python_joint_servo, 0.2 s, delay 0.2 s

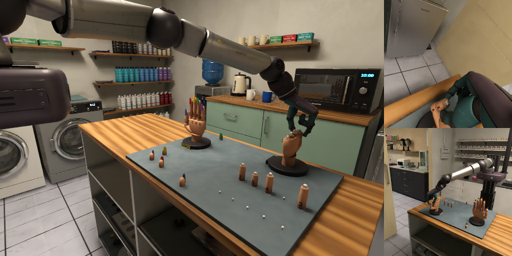R joints -7 91 -63 39 47 41 39, 787 -193 122, 2 1 -100, 58 -81 0, 8, tips 13 32 123, 17 66 125, 6 45 63, -10 43 56, -22 42 51. Torso joints 880. Base. Camera 92 -463 333, 61 74 -29, 77 -64 0
arm.servo_j([-0.130, 1.580, -1.105, 0.675, 0.812, 0.716, 0.686])
arm.gripper.move(0.008)
arm.move_thumb(0.013, 0.032, 0.123)
arm.move_index(0.017, 0.066, 0.125)
arm.move_middle(0.006, 0.045, 0.063)
arm.move_ring(-0.010, 0.043, 0.056)
arm.move_little(-0.022, 0.042, 0.051)
torso.move(0.880)
base.move(0.000, 0.000, 0.000)

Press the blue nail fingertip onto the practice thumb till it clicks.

arm.servo_j([-0.334, 1.484, -1.202, 0.990, 0.832, 0.798, 0.808])
arm.gripper.move(0.017)
arm.move_thumb(0.015, 0.024, 0.125)
arm.move_index(0.015, 0.069, 0.125)
arm.move_middle(0.006, 0.044, 0.072)
arm.move_ring(-0.010, 0.041, 0.060)
arm.move_little(-0.021, 0.040, 0.058)
